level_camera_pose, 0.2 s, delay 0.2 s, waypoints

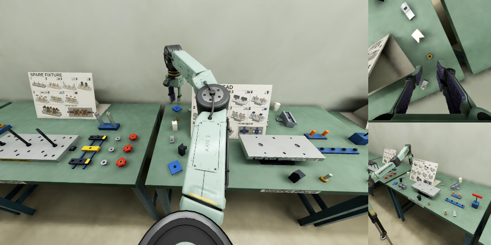R -51 376 644, 0 100 0, -85 0 53, 34. Base. Head 1 41. Camera 537, 0 65 76, 100 0 0
R487594411500600500415500553034 B500500500 E500500

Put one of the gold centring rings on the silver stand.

R487617411500600500414500551034
